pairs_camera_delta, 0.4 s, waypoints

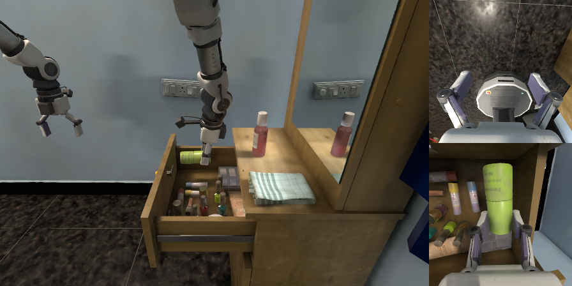R -32 43 776, -17 76 63, -2 -64 77, 39. L -506 -25 783, -1 88 47, 100 1 0, 96. Camera 1009, 1 -88 -48

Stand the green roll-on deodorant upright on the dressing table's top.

R: position x=+54 y=-85 z=-20 rotation rx=-8.6 ry=+13.8 rz=-22.6 grip=-39 | L: position x=+0 y=+0 z=+0 rotation rx=+0.1 ry=+0.0 rz=-0.1
